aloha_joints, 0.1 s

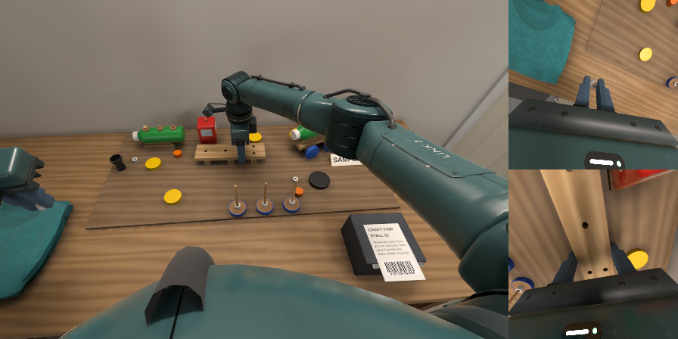R joints 75 6 -84 38 76 -80 -46, 611 -102 36, 1 -1 -100, 98 -19 2, 59. L joints 78 71 -73 125 81 -90 53, 406 289 195, 21 0 -98, 0 -100 0, 13. Torso joints 404. Base. Head -14 49. Camera 105 -18 529, 64 -15 -75, -23 -97 0
[1.363, 1.240, -1.268, 2.179, 1.407, -1.563, 0.921, 0.12, 1.300, 0.105, -1.472, 0.670, 1.329, -1.401, -0.804, 0.54, 0.404, 0.000, 0.000, 0.000, -0.237, 0.850]

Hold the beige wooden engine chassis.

[1.363, 1.240, -1.268, 2.179, 1.407, -1.563, 0.921, 0.00, 1.304, 0.108, -1.470, 0.678, 1.330, -1.406, -0.800, 0.45, 0.404, 0.000, 0.000, 0.000, -0.237, 0.850]
